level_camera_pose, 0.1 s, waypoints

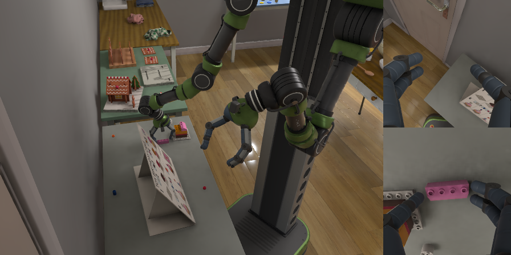R -153 1076 1370, 0 100 0, -97 0 -24, 68, tips 0 -43 144, 12 42 144, -12 42 145. L 71 535 624, -50 71 -50, -74 -6 66, 71, tips 0 44 145, 12 -44 146, -12 -44 146. Base. Camera 1843, 0 59 81, 100 0 0
R462769592500600500403500476068t500500500i500500500m500500500 L518634406450571450426494566071t500500500i500500500m500500500 B500500500

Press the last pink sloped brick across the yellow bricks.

R462771592500600500403500476068 L518634406450571450426494566070
